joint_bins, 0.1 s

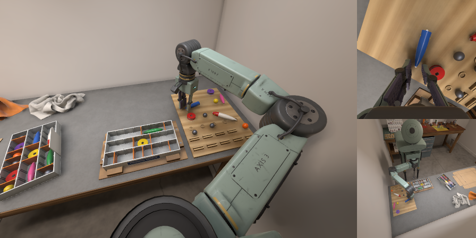R joints 70 102 -81 98 -76 97 -94, 706 -173 840, 0 0 -100, -84 -54 0, 24. Torso joints 531. Base. Head -14 46. Camera 234 -20 1262, 67 -17 -72, -24 -97 0

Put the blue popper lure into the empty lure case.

128 127 127 128 127 127 128 51 128 128 128 128 128 128
